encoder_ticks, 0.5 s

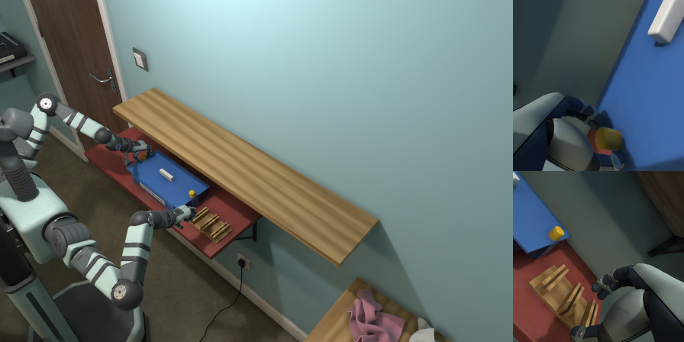R joints 154 93 52 137 68 19 -51, 438 -332 916, 29 2 -96, 96 5 29, 46, tips 12 10 105, 20 69 105, 5 68 105, -8 34 55. L joints 135 14 45 110 53 14 -10, 551 123 883, 14 21 -97, -99 11 -12, 43, tips 12 -11 104, 17 -68 105, 4 -67 105, -8 -34 53. Torso joints 599. Base. Camera -101 -1203 2116, 53 50 -69, 70 -72 1
3795,3104,2636,3612,2825,2267,1463,46,12,10,105,20,69,105,5,68,105,-8,34,55,3584,2209,2562,3300,2649,2208,1930,43,12,-11,104,17,-68,105,4,-67,105,-8,-34,53,599,0,0,2048

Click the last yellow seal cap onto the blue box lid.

3795,3104,2636,3613,2825,2267,1463,46,12,11,105,20,70,105,5,69,105,-8,34,55,3591,2214,2564,3301,2649,2201,1928,47,12,-9,105,19,-70,105,4,-69,105,-8,-34,54,599,0,0,2048
